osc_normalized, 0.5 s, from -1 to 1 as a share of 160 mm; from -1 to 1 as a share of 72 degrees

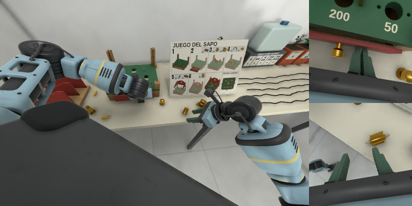R 496 -3 71, 11 57 -81, 98 -18 0, 49. L 502 293 42, 43 31 -85, 56 -83 -2, 3. Base. Camera 181 36 502, 55 29 -78, 47 -88 0

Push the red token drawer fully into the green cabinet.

[0.000, 0.000, 0.000, 0.000, 0.000, 0.000, 0.10, 0.026, 0.021, 0.000, 0.000, 0.000, 0.000, 0.88, 0.000, 0.000, 0.000]
